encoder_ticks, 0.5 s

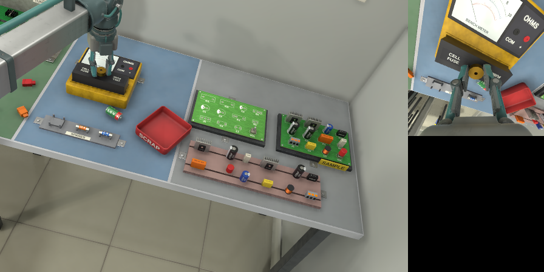R joints 17 87 210 210 0 -87 132, 891 -255 93, 0 0 -100, 51 -86 0, 27. Torso joints 652. Camera 56 -510 895, 66 -7 -75, 16 -96 23
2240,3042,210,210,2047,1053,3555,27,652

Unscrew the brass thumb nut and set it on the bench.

2240,3042,210,210,2046,1054,3016,16,652
